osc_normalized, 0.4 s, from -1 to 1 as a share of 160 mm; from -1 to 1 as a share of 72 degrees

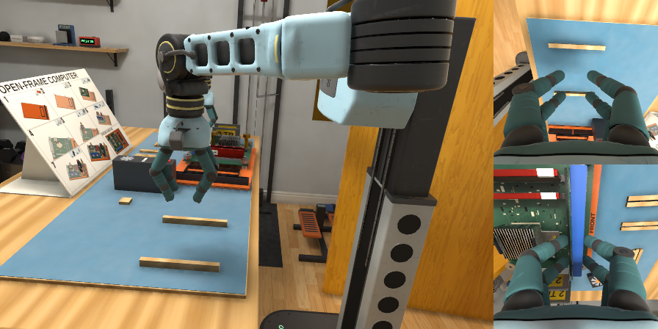R 467 -243 100, 0 0 -100, 100 -3 0, 18, tips 19 -16 130, 19 18 131, -19 17 131, -19 -17 130. L 402 320 142, 0 -1 -100, 100 4 0, 31, tips 19 24 131, 19 -23 131, -19 -24 131, -19 24 131. Base. Camera 291 857 396, 1 -94 -35, -100 -4 6

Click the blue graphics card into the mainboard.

[0.000, 0.003, -0.003, 0.000, 0.000, 0.000, 0.64, 0.000, -0.002, 0.002, 0.000, 0.011, 0.001, 0.000, 0.011, 0.002, 0.000, -0.011, 0.002, -0.003, 0.000, 0.001, 0.000, 0.000, 0.000, 0.45, 0.000, 0.000, 0.000, 0.000, 0.000, 0.000, 0.000, 0.000, 0.000, 0.000, 0.000, 0.000, 0.000, 0.000, 0.000]
